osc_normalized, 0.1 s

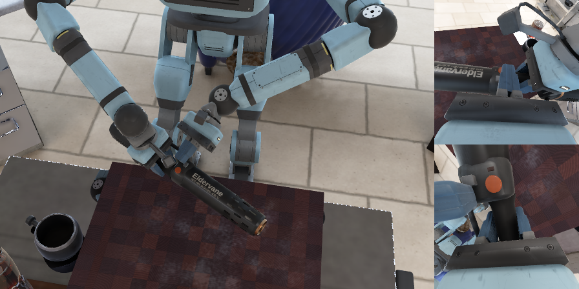R 726 -12 1093, -2 35 -93, 86 -47 -20, 35. L 737 43 1152, 77 -47 -43, -49 -87 6, 0. Camera 1430 231 2135, -60 -9 -79, -16 99 1

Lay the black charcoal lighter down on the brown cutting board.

[-0.001, 0.000, -0.004, 0.000, 0.000, 0.000, 0.47, -0.043, 0.014, 0.027, 0.000, 0.000, 0.000, 1.00]
